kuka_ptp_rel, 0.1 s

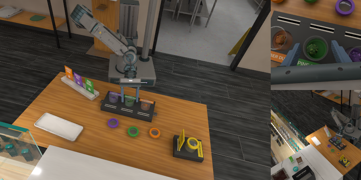R joints 75 50 99 140 -96 51 -101, 491 5 54, 59 3 -81, 5 -100 0, 68. Torso joints 402. Camera 1151 -70 748, -72 11 -68, 5 99 10

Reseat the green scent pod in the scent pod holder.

PTP_REL {A1 -0.05, A2 -0.02, A3 -0.03, A4 -0.02, A5 0.00, A6 0.01, A7 0.02}
